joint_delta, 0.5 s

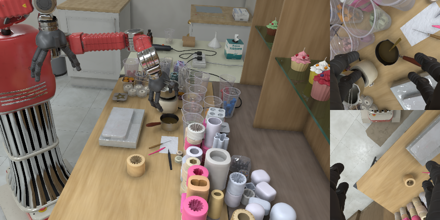R joints 141 5 -100 73 132 -98 -23, 469 44 390, 0 0 -100, 0 100 0, 126, tips 18 -74 147, 18 74 147, -18 74 147, -18 -74 147. L joints 109 52 -93 84 -107 108 -57, 593 456 191, 1 42 -91, 11 -90 -41, 88, tips 18 55 147, 18 -49 147, -18 -49 147, -18 49 147. Torso joints 310. Camera 1416 -281 830, -63 56 -53, 64 76 4

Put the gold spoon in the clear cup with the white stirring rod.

R498501499503499503501500 L467411432408449491499465t500484500i500522500m500522500r500478500 T503
